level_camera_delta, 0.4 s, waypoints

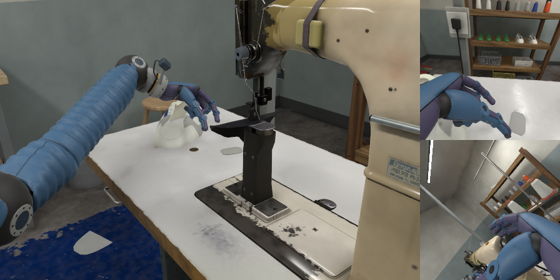R 245 -46 120, -62 -12 78, 79 -6 62, 116, tips 15 -27 139, 23 111 142, 6 111 142, -11 111 137. L -14 346 918, 60 71 -38, -54 1 -84, 29, tips 16 -9 144, 15 -70 142, 6 -35 78, -9 -31 68. Camera 1176, -2 40 92, 100 4 0

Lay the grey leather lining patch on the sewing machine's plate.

R500500500 L546536468499500501501t500500499i500496500m500501502r500500503
